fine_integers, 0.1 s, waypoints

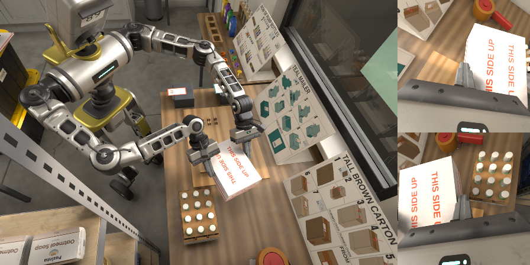R 601 -36 183, 57 -25 -79, -46 -88 -6, 0. L 685 110 185, 49 -38 -79, -55 -83 6, 0. Base. Camera 713 -344 948, -27 48 -84, 84 54 4
60052,-3619,18261,27840,-7165,9812,0,68451,10980,18547,26535,-7639,8881,0,0,0,0

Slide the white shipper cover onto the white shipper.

60123,-3191,18524,27924,-7166,9891,0,68127,10229,18547,26444,-7672,8823,0,0,0,-353
